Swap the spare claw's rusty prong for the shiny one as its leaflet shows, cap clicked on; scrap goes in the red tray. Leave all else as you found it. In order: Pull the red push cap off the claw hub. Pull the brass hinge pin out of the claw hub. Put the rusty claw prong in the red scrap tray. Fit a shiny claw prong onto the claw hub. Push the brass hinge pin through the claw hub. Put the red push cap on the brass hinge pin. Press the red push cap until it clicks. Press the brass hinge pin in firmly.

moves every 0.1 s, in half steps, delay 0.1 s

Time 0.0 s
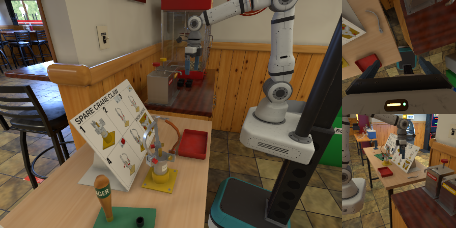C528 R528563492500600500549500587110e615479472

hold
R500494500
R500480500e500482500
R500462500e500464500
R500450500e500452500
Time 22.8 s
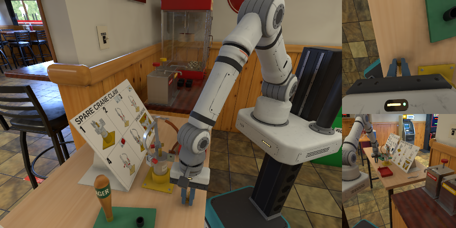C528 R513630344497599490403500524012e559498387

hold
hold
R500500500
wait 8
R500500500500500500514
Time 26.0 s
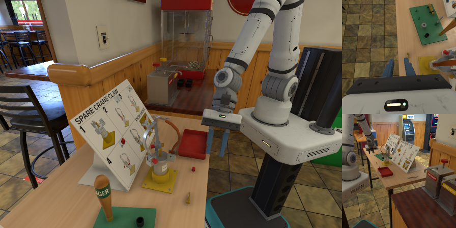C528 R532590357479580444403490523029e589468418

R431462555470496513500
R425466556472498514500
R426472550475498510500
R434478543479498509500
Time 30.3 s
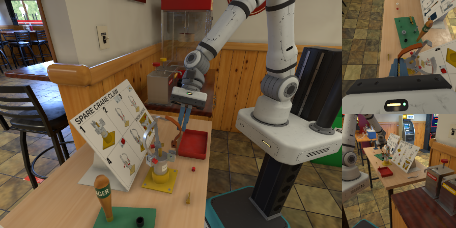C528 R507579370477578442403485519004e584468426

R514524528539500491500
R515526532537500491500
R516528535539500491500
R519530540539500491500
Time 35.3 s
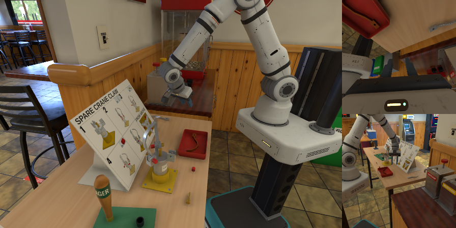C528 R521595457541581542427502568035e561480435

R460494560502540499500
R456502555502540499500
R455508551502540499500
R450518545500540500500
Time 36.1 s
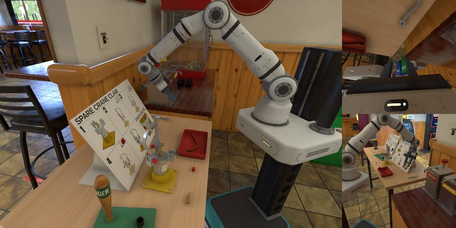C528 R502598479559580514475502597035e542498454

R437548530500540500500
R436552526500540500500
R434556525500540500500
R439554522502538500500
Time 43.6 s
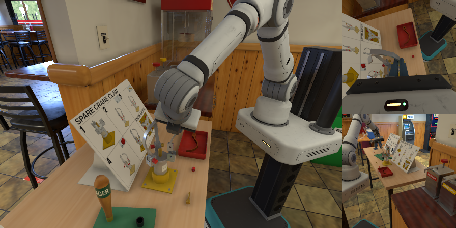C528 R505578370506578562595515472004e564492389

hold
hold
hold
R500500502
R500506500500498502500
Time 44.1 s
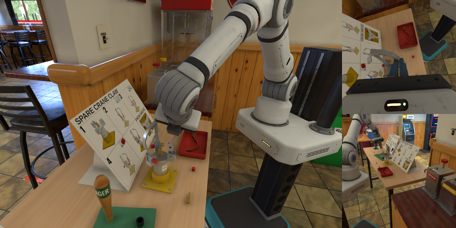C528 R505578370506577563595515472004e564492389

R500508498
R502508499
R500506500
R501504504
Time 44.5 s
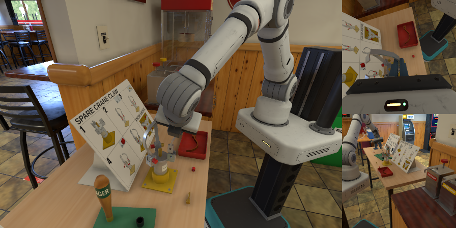C528 R506580370505577563595516473004e564492389

hold
R501500504502500499500
R500500500504500499500
R499502496509500498500
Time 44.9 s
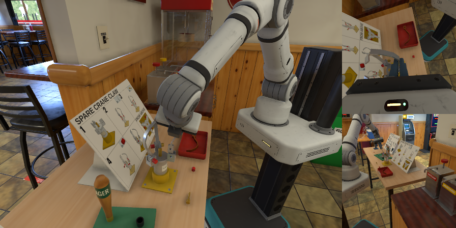C528 R506580370505577563595516473004e564492389

R499504494513500497500
R499504494513500497500
R499504494513500497500
R499502494511500497500
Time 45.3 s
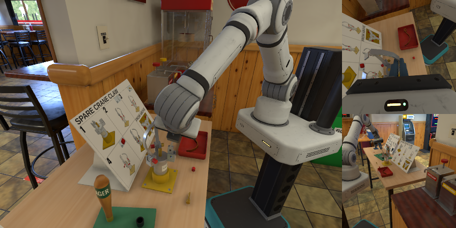C528 R505581369506572569595516474004e563496386

R498502493513500497500
R498504493513500497500
R498506493511500497500
R499506494509500498500
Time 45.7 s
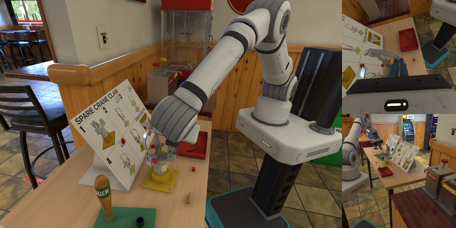C528 R505582367508566575596516476004e561501382

R499504494511500498500
R499504494511500498500
R499508496
R500512498
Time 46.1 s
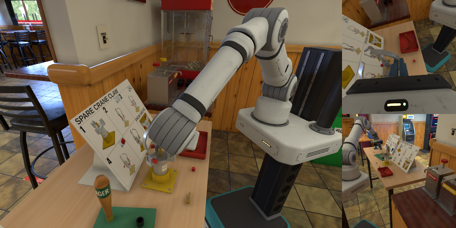C528 R505583366509561579596516477004e559506379

R502510499
R507508498
R509506498
R509504498
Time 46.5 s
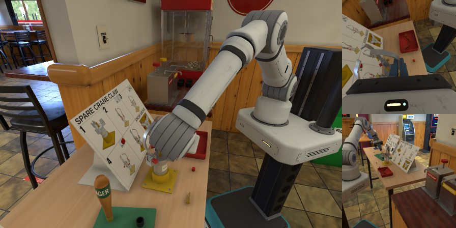C528 R505585366509560579596516477004e558507378

hold
R502502499
hold
hold
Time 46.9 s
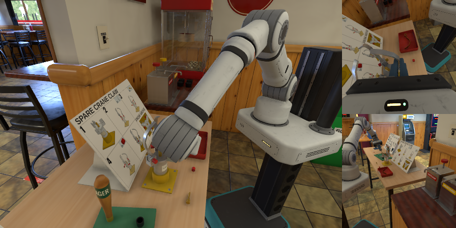C528 R506586366509560579596517477004e559507377

hold
R502502499499500498522
hold
hold
hold
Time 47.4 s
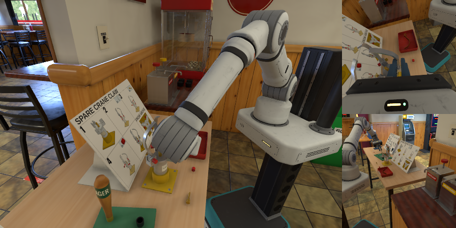C528 R506586365509560579596516477015e559507377

R500498502
hold
R499496498
R500494492
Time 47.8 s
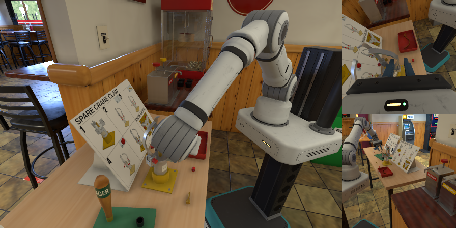C528 R506586365509561579596516477026e559507377

R498488483
R498480475500498500500
R497478470499496496500
R497482470496492491500
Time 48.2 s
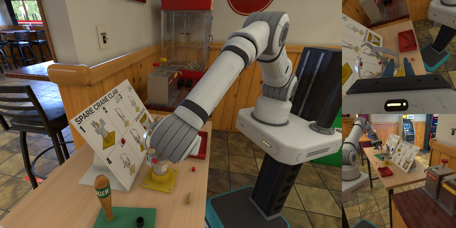C528 R506584362509561579596516477026e559508376

R497490477493488486500
R500500484488482481500
R504510491487478476500
R505514495486476472500
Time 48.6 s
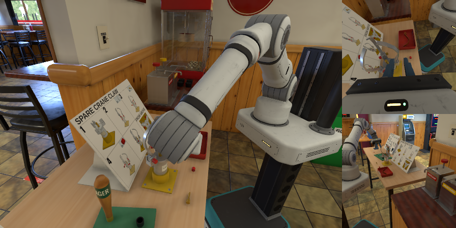C528 R505581357508563577599506484026e560509375

R503516497486476472500
R503516497486476472500
R503516497486476474500
R503516495486474474500
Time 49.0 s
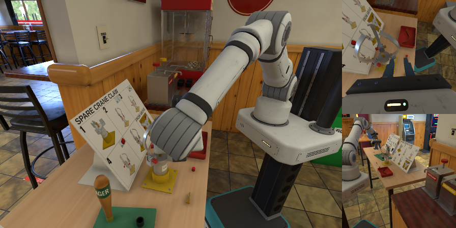C528 R506585356508569572599486502026e560507376

R503516495483474475500
R503516495483474475500
R503514497485472476500
R505516497485472476500
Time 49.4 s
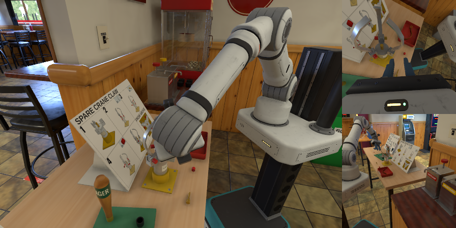C528 R507588355508575566593470522026e560505378

R503516495485472476500
R503516495485472478500
R503516495485470478500
R505516495485470478500
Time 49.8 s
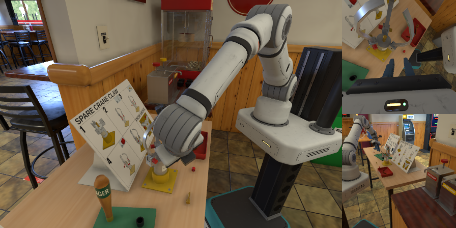C528 R507591354509580560580459543026e561503379

R503516495485470478500
R503516495484470480500
R503516495484470482500
R505516495484470482500
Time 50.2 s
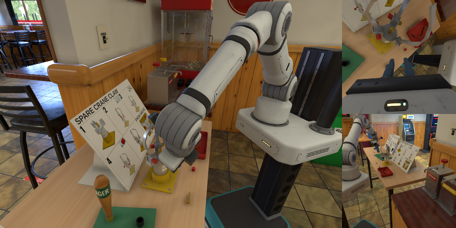C528 R508595353509584553562454563026e561502380

R505516495484470482500
R503516495484468482500
R503516495483468484500
R503516495483468484500
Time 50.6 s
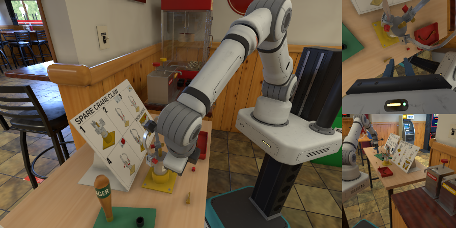C528 R509598352510589545541455579026e561500382

R503516495483468486500
R504518493483466486500
R506516493484466488500
R506516493484466488500
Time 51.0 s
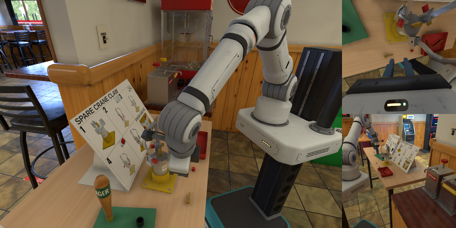C528 R509601351510592537517462591026e561498384

R503516495484466488500
R503518495484466488500
R503518495484466490500
R503518495483464492500
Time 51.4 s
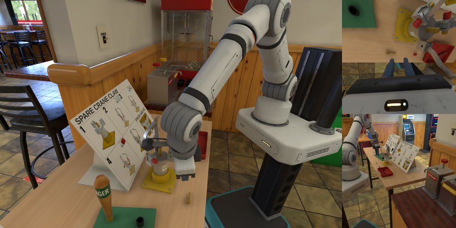C528 R510605350510595529491472596026e562497385

R503516495483464494500
R503516495483464494500
R504516493483464494500
R504518493484464496500
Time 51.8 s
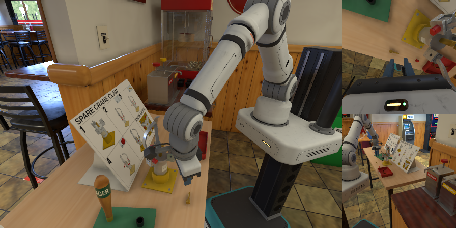C528 R511609349508598520466484593026e562496387

R504518493486464497500
R504516493486464499500
R503516495486464499500
R503516495485464501500
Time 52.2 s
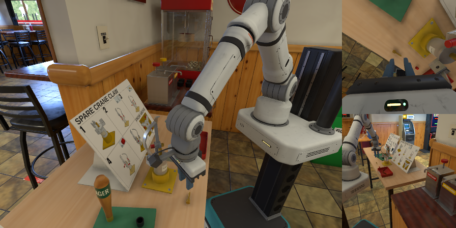C528 R512612347507599512443494582026e562495388

R503518495485464501500
R504518493485462501500
R502518492487462503500
R501518494486462505500
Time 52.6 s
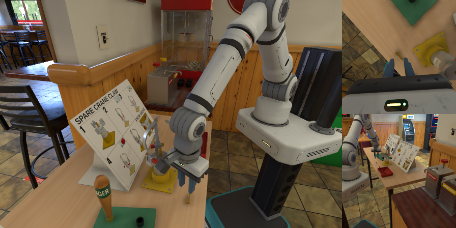C528 R512616346504600504424501565026e562494389

R503516495488464507500
R503516495488464507500
R504516493490464508500
R501516494492468506500
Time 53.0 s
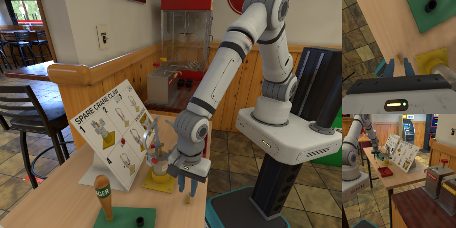C528 R513619345501600497411502546026e562494389

R501512496493476504500
R502508499495484503500
R502504499497490503500
hold
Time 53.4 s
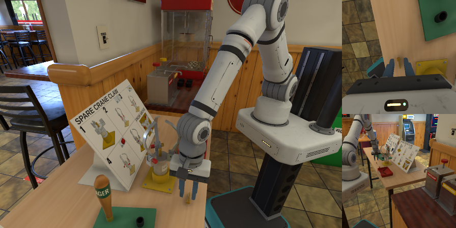C528 R513622344498600491404500526026e562494389

hold
hold
R500506502
R500512500500498500500
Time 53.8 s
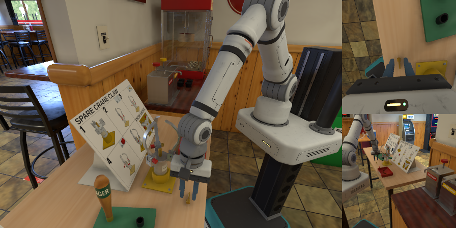C528 R513622344497599490403500524026e562494389

R502522500500496500500
R502530500500496500500
R502532500
R500528500
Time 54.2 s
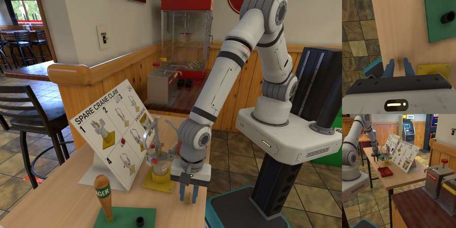C528 R513626344497599490403500522026e560496388

R500520500
R502512500
R500504500
hold
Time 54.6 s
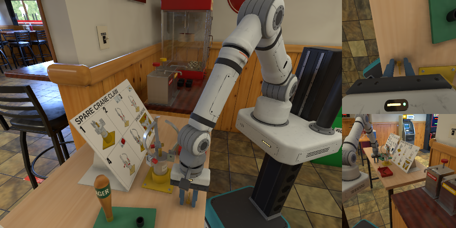C528 R514631344497599490402500522026e559499386

R500500500500500500474
hold
hold
hold
hold
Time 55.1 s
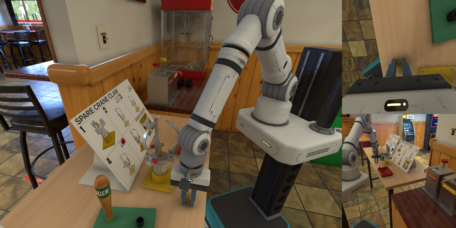C528 R514631344497599490402500522013e559499386

hold
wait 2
R500494500
R500486500
R498476501501500504500
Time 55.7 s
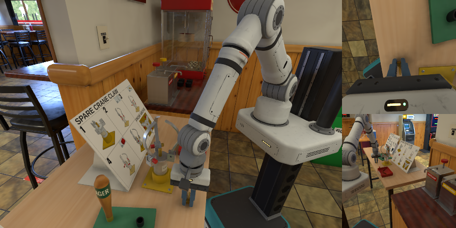C528 R513630343497599490402500522011e559499386

R493470504504500509500
R488468505506500518500
R482466506508502525500
R478466507511502531500
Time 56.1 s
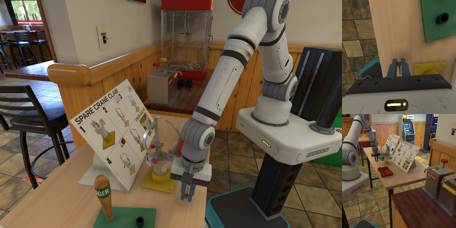C528 R512625344491599492403493522011e562495388

R475466508512504534500
R475468510514504536500
R473468508514504536500
R473466508514502536500
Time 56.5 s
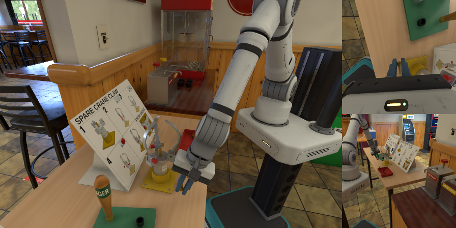C528 R507618346467594502408467522011e568491387

R473466508511502538500
R473464508511502538500
R473464508511504538500
R474462506514504536500
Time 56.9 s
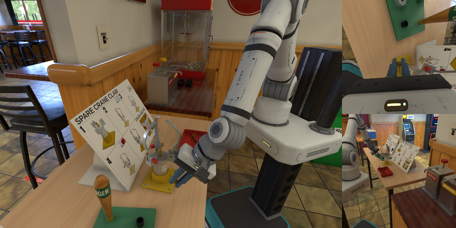C528 R502611348445583510420444520011e572489385

R478464507514504536500
R479466509512502534500
R483470512509502529500
R488478516507502522500
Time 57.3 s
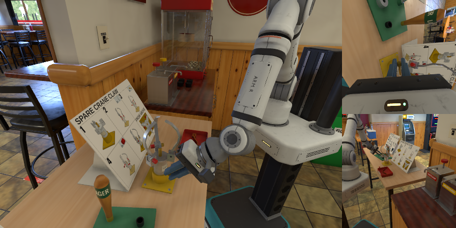C528 R497604349427566517436425515011e574490382

R494484515504500516500
R499492512502500509500
R502496511
hold
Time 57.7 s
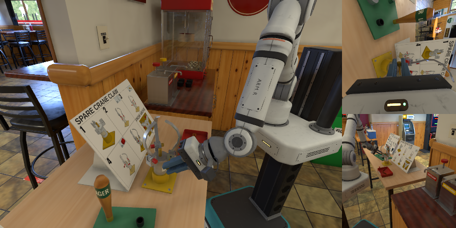C528 R496602352421559519443419514011e575490382

hold
hold
R501500502
R501500506
R502500509
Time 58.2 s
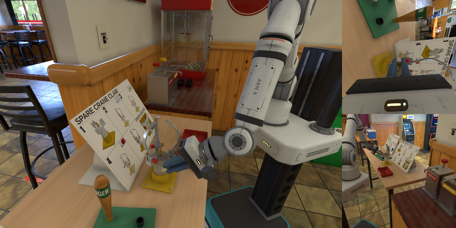C528 R496602353421558520443419514011e575490382

R502500511
R503500511
R503500511
R503500513
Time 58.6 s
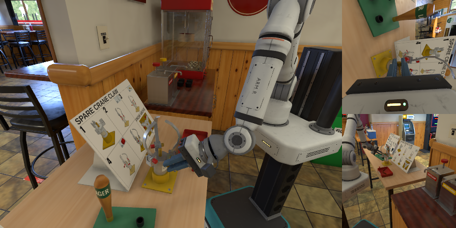C528 R497602355421558519443419514012e575489383

R501498513
R502498511
R503500511
R503500511
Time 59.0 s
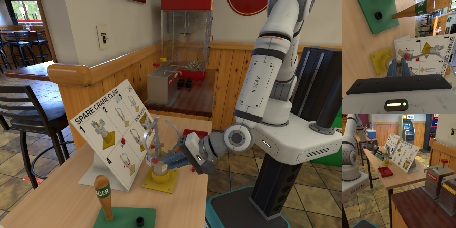C528 R497602357421559520443419514011e575489384

R503500511
R503500511
R503500511
R503500511
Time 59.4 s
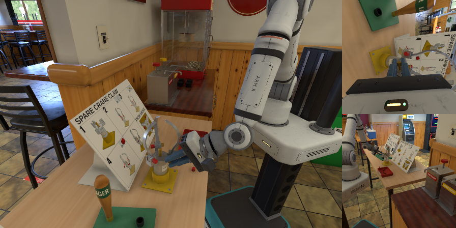C528 R498602359421559520443419514011e575488385

R502500511
R502500511
R503500511
hold
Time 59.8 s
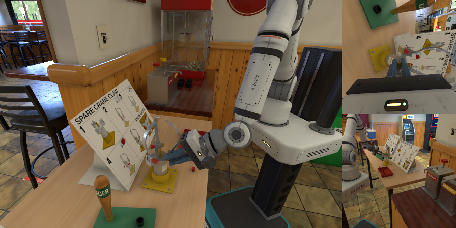C528 R498602361421558520443419514011e575487386

R501500504
hold
hold
R500500500500500500514
hold
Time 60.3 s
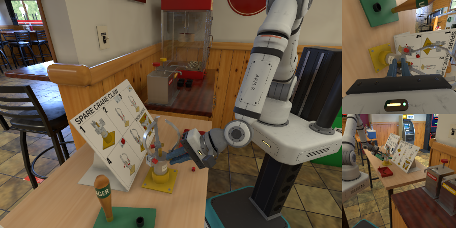C528 R499602362421559520443419514011e575487386

hold
hold
R502496500
R506494499
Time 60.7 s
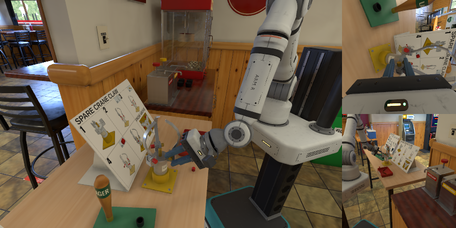C528 R499602362421559520443419514025e575487386

R515488498
R526484494
R536480494499500496500
R541480500498500491500
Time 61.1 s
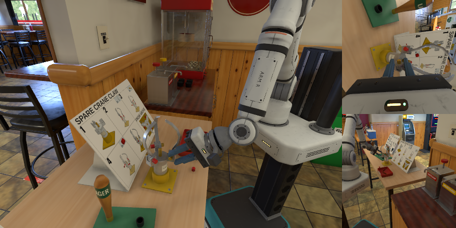C528 R502599361421559520443419514025e577485387

R544486507496500483500
R546496513494502476500
R547506520493502469500
R546512524492500465500
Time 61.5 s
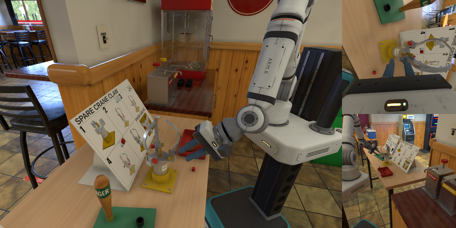C528 R511597363430569518433427517025e583480392

R541518525491500463500
R537520527491500463500
R530526528493500463500
R526534529493500463500
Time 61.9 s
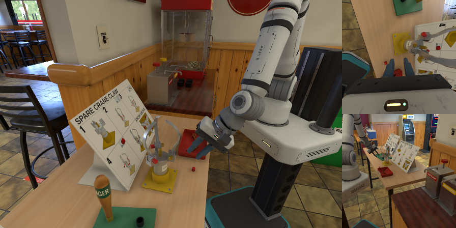C528 R519601368449585513418447521025e585475400

R520540530491500463500
R515544532491500463500
R508548533490500465500
R505554532490500465500
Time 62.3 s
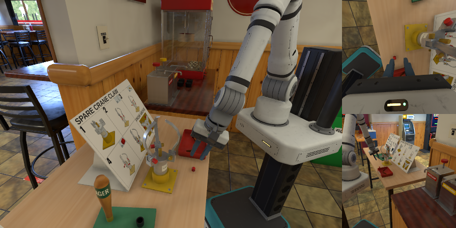C528 R523609374472596507407471523025e580475404

R503554532490500465500
R499550531492500467500
R498540524494500476500
R500528516496498484500
